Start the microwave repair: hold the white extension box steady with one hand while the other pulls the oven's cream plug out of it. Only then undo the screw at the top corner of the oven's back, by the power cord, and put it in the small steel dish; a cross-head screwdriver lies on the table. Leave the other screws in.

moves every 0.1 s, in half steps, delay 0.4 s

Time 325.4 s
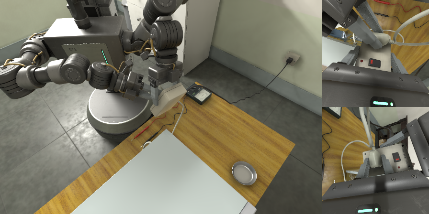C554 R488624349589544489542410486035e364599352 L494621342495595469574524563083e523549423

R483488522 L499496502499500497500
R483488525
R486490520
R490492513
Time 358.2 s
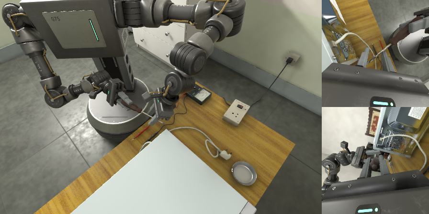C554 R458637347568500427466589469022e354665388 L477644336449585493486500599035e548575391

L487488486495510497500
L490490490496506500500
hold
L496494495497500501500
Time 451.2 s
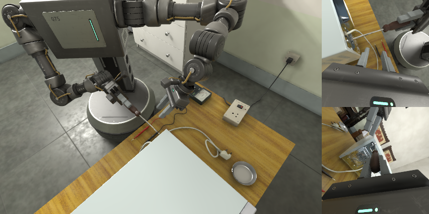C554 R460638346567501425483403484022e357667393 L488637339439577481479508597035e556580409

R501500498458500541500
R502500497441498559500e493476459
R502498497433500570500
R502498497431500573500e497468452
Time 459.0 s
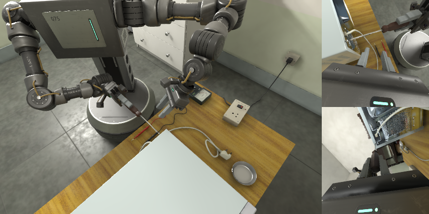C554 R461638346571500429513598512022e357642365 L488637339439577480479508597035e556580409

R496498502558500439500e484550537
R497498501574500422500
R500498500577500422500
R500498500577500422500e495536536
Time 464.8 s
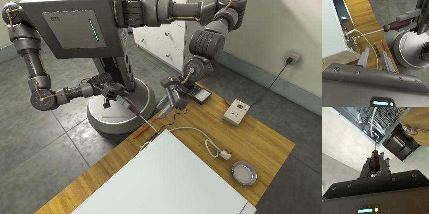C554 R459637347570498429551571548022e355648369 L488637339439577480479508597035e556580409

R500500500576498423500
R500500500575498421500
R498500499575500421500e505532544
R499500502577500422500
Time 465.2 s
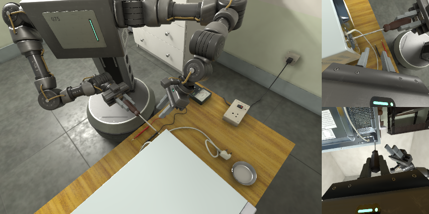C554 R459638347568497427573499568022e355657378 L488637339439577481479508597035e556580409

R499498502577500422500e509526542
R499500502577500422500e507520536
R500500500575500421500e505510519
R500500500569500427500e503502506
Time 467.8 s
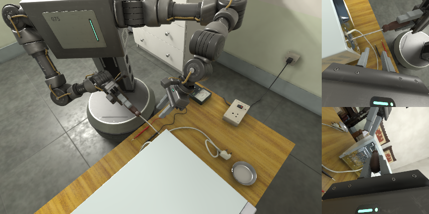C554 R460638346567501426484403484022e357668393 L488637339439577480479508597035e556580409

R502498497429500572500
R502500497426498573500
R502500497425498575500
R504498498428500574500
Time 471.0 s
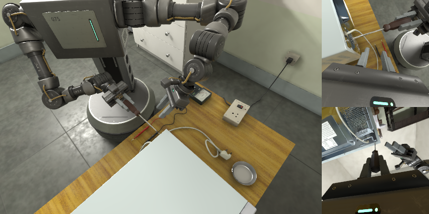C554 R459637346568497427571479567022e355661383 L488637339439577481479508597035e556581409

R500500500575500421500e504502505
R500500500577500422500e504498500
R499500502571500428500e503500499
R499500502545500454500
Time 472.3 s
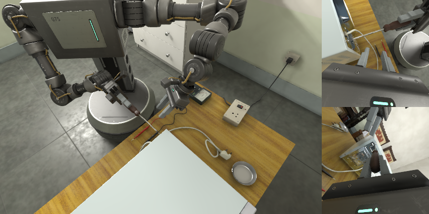C554 R459638346567501426483403484022e357668394 L488637339439577480479508597035e556581409

R501500498496500502500
R503498499484500516500
R503498499468500532500
R501498498451500550500
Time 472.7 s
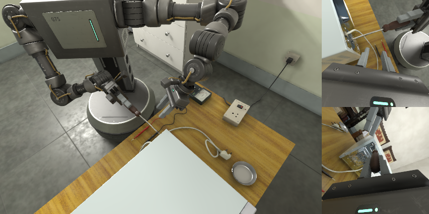C554 R460638346567501426483403484022e357668394 L488637339439577480479508597035e556581409

R502498497436500565500
R502498497429500572500
R502498497425500575500
R502500497426500573500
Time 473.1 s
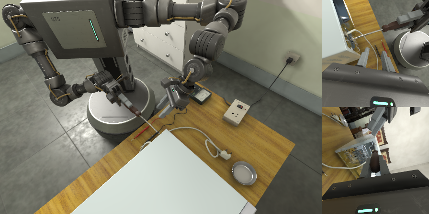C554 R460638345567500426500400499022e357667392 L488637339439577481479508597035e556581409

R505500496428500574500
R505498496427500576500
R502498497425500575500
R503500495425500575500
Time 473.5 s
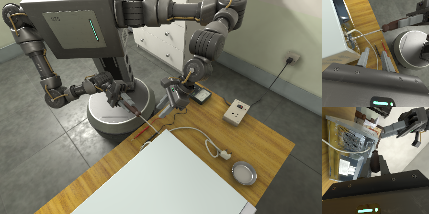C554 R460638345567498426553431550022e356661383 L488637339439577480479508597035e556581409

R505500496425500575500
R505498496427500576500
R505498496428500574500
R503500495425500575500
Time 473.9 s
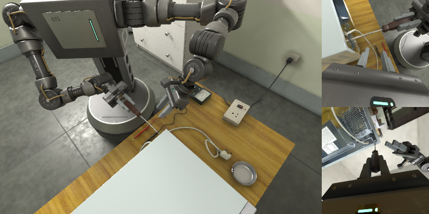C554 R460638346569497427573499569022e355656376 L488637339439577480479508597035e556581409

R503500495425500575500
R506500494425500575500
R506500494430500571500
R506498494454500545500
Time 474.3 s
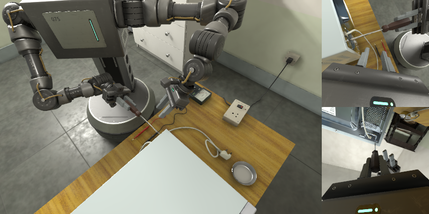C554 R460638346570498429554567551022e355649370 L488637339439577480479508597035e556581409

R504498493480500519500
hold
hold
hold
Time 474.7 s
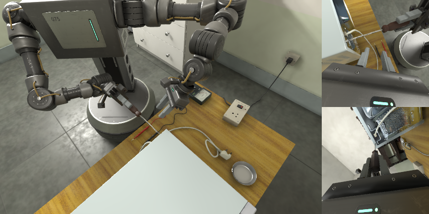C554 R460638346571500429517597516022e356644365 L488637339439577480479508597035e556581409

R496500502
R494498506503500495500e492526518
R494498506529500468500e487548534
R496498502559500437500e487550539
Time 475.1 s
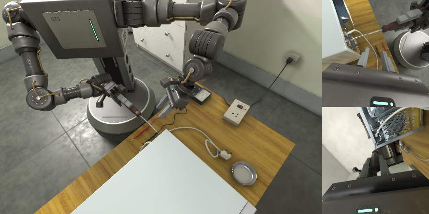C554 R460638346571500429513598513022e356642365 L488637339439577480479508597035e556581409

R497500501573500424500
R498500499576500423500
R497500501577500422500e497538537
R499498502578500420500
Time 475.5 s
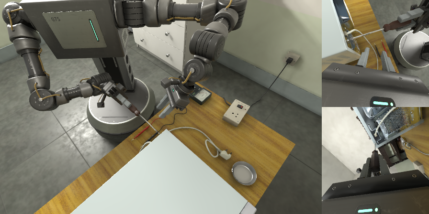C554 R459637347571499429527593526022e355647368 L488637339439577480479508597035e556581409

R500498500577500422500
R500500500575500421500e503532543
R497500501574500422500
R497500501576500423500
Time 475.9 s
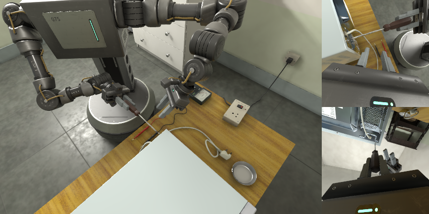C554 R459637346569498428567538564022e354656376 L488637339439577481479508597035e556581409

R500500500577500422500e508528543
R500500500576500419500
R500500500575500421500e506514526
R499500502575500421500e502502504
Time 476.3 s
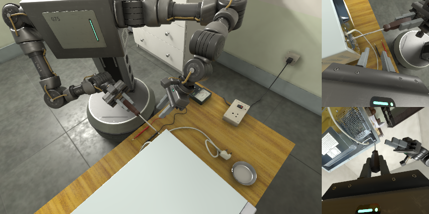C554 R459637346568498427567460563022e355663386 L488637339439577481479508597035e556580409

R500500500577500422500e502498497
R500500500571500428500e502500501
R500500500545500454500
hold
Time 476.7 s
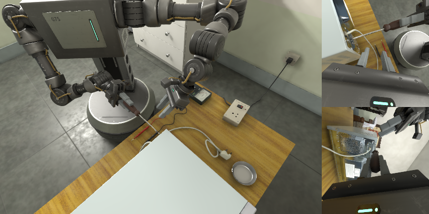C554 R459638346567499426518403517022e357668394 L488637339439577480479508597035e556581409

hold
R500498500500500500500
hold
hold
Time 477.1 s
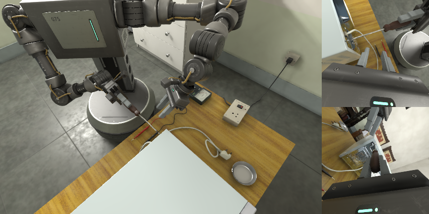C554 R459638346567501426484403484022e357668394 L488637339439577480479508597035e556581409

R501500498
R502500497
hold
R501498498e499496490
R501498498
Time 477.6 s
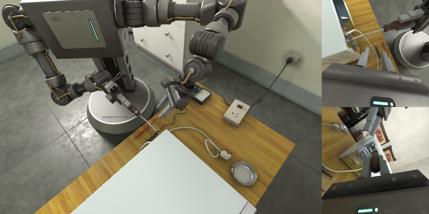C554 R459638346567501426483403484022e357668395 L488637339439577481479508597035e556581409

R502500497491500508500
R501500498475500523500
R501498498458500541500
R502498497443500560500e497476461
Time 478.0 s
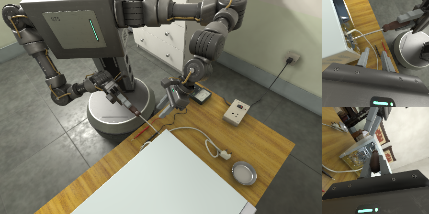C554 R460638346567501426483403484022e357668394 L488637339439577480479508597035e556581409

R504498498433500570500
R504498498426500573500e495466451
R504500498425500575500
R502498497427500576500
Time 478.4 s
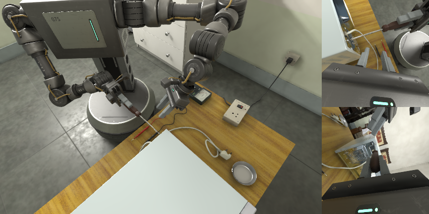C554 R460638345567500426500400499022e357666391 L488637339439577480479508597035e556581409

R503498495428500574500e498462455
R503498495427500576500
R505500496425500575500e502458455
R505500496425500575500
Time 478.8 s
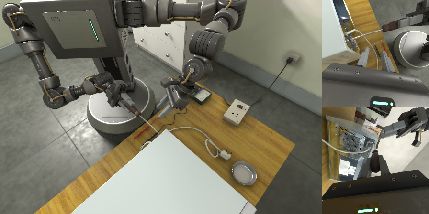C554 R460638345567499426548425545022e356660382 L488637339439577480479508597035e556581409

R505500496425500575500
R505498496424500577500e507454463
R505498496424500577500
R505498496425500575500e513450466
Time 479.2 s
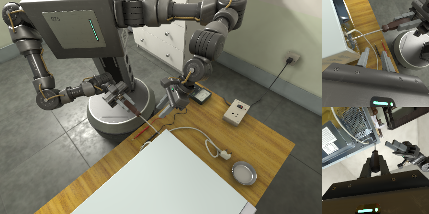C554 R460637346569498427572489568022e356653373 L488637339439577480479508597035e556581409

R503500495426500573500
R503500495426500573500e516452472
R506500494442500557500
R505498496470500529500
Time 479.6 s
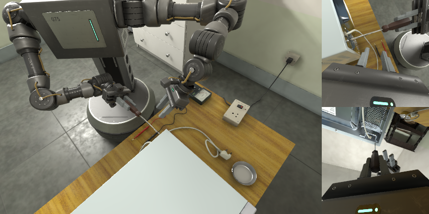C554 R460637346570498429558560555022e357644366 L488637339439577480479508597035e556581409

hold
hold
hold
R501498498 L500500500501496503500
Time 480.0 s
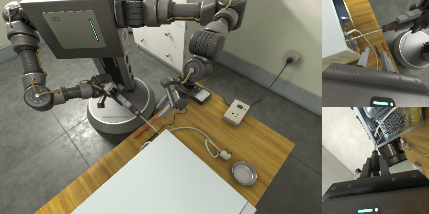C554 R460638346571500429516597516022e359636361 L488637339439577480479508597035e556581409

R494500503e492518509 L498500499504492505500
R480500514502500497500e478538518 L498500499507484508500
R463500525505498496500e463550525 L495500497509478512500
R443506527508494493500e434554522 L495500497513474514500
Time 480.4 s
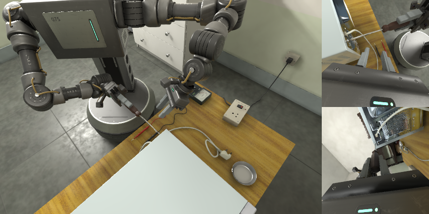C554 R460638346571500429512599512022e359635361 L488637339439577480478508597035e556581409

R431516521513490489500e404550519 L495500497513472514497
R421532506518486485500 L494500494513470517500
R415544491521484484500 L494498494513468517493
R415556479523484483500 L496500495514468515500
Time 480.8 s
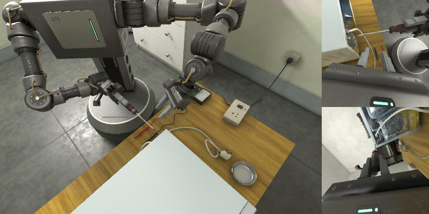C554 R455638349572500430514598514022e355641364 L487637338437574477466500594035e557582412

R417560471523484483500e380452480 L497502494514468515494
R425558471520484486500e398452486 L495500493512470516500
R434550474519486488500e418462495 L495500493512470516500
R451538481514490492500 L496500491513468517500
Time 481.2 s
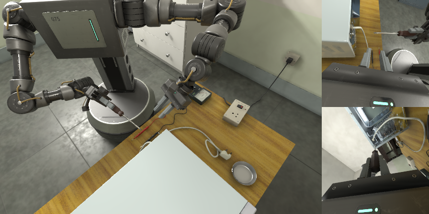C554 R438645350578501438522593529022e332646365 L486637337435569470446486583025e558584415

R469522489508494493500e460492510 L496500491513468517500
R485510494504498498500e478502510 L496500491513470517500
L496502491513470517500
L497502489513470517500
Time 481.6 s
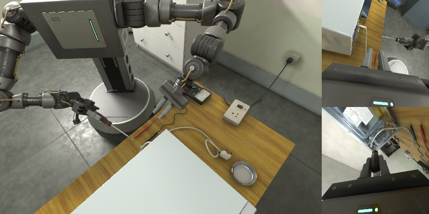C554 R422658344585501447528585546022e307637363 L485637335435565460430469565019e559586419

L498500487514468515500
L497500489514470515500
L497500489512470516500
L498502487512468516500
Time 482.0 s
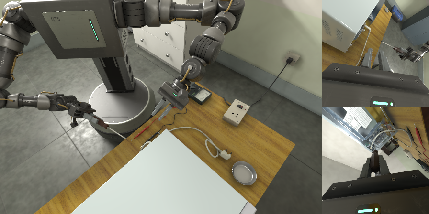C554 R420659343585501448528584547022e305637364 L484637333437561452423454544019e559587420

L498502487513468517500
L496502486514470515500
L497502485514470515500
L497500485513470517500
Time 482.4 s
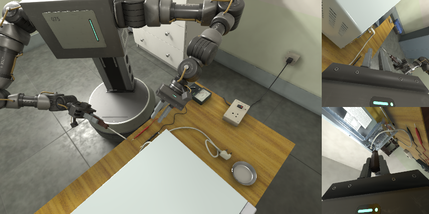C554 R420659343585501448528584547022e305637364 L484638330442559444421442520019e559587420

L499500486513468517500
L497502485513468514500
L497502485513470514500
L498502483513470517500
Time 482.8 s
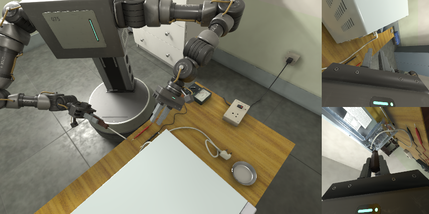C554 R420659343585501448528584547022e305637364 L483638328447559439426433499019e559587418

L498502483513470517500
L497502485513472514500
L498502487512476511500e492488474
L500502491508482509500e495490481
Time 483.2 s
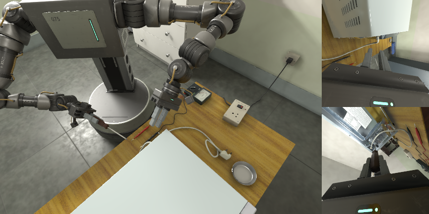C554 R420659343585501448528584547022e305637364 L483638324455560434437426476019e558587415

L501500494504488505500e496494491
hold
L498498499500498500500
L500500500
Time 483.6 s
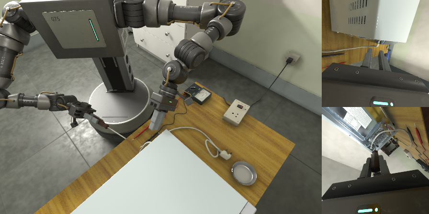C554 R420659343585501448528584547022e305637364 L482639321462562431451424459019e556585409

hold
hold
L502500497
L504500493
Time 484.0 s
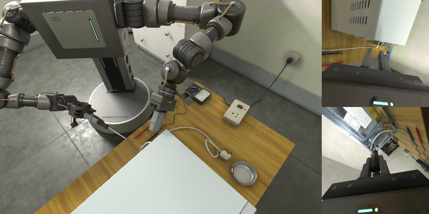C554 R420659343585501448528584547022e305637364 L482639321463562431454423456019e556585408

L508500491502502501500
L510500487
L511500485
L510500487
L507498492
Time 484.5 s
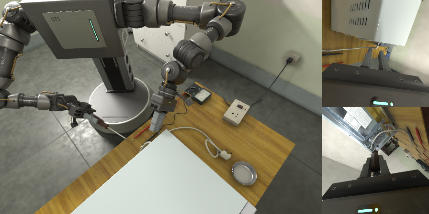C554 R420659343585501448528584547022e305637364 L483639320463562431454423456019e556585408

L505498496
hold
hold
hold
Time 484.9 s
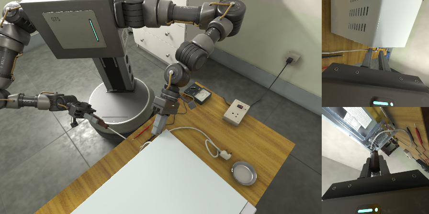C554 R420659343585501448528584547022e305637364 L485639317463563432453423456019e556585407

L501500498
L503502499500500500497
hold
L500500500
L500498500500500500497
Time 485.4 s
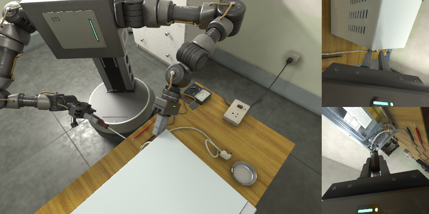C554 R420659343585501448528584547022e305637364 L486639317463562431453423456019e556585407

hold
L500500500500500500497
hold
L500500500500500500497
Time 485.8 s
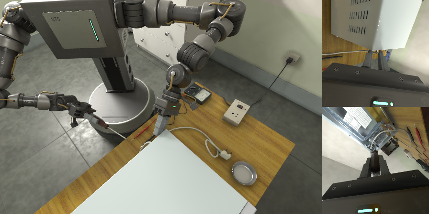C554 R420659343585501448528584547022e305637364 L486639316463562432453423456013e556585407

hold
hold
hold
hold
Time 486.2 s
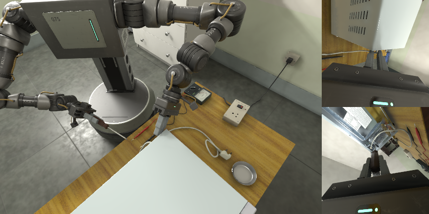C554 R420659343585501448528584547022e305637364 L486639316462562431453423456008e556585407

L499500502
L498500503
L495500504
L494500506
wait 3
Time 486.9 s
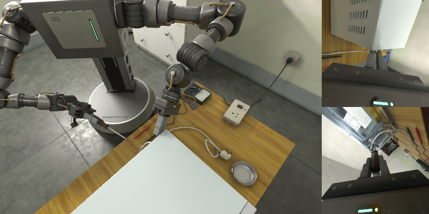C554 R420659343585501448528584547022e305637364 L486639316462562431454423456008e556585407

L495500504
L492500509
L493500521499502497500
L500500532498504495500
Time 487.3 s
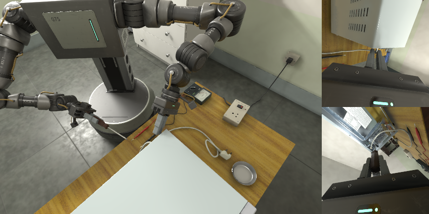C554 R420659343585501448528584547022e305637364 L485639317463562432454423456008e556585407

L515500546496508486500
L534500554495512481500
L556506550495516476500
L577510539493518471500
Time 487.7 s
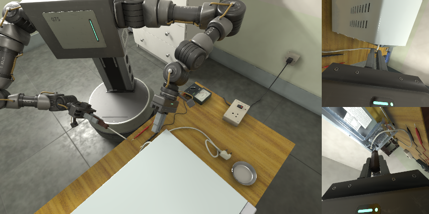C554 R420659343585501448528584547022e305637364 L484640320463563432452424456008e556585408

L588518515494518469500
L594526496494518469500
L599530480493520471500
L604530471492520470500
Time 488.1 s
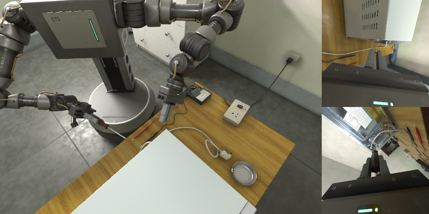C554 R420659344585501448528584547022e305637364 L493640331466565432438430464008e559587420

L606530468493518468500
L604532467493518468500
L604530467492518470500
L603532469493518471500
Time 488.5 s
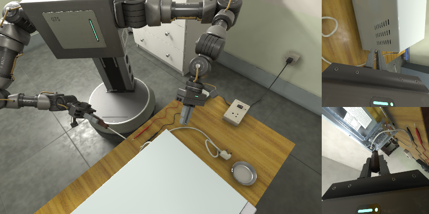C554 R420659343585501448528584547022e305637364 L513646329471569433420445478008e560589430

L599536464493516471500
L594542459492516473500
L587550455493514475500
Re500500500 L582556452495512476500e488500431
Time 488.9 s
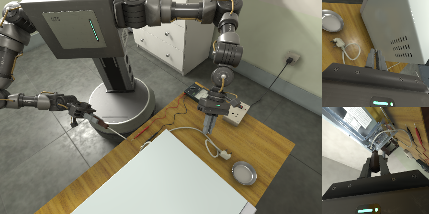C554 R420659343585501448528584547022e305637364 L536652322477571433407463492008e560589429

L579558450496512479500
L575556448495510481500
L571564453496510482500
L564562456495508484500
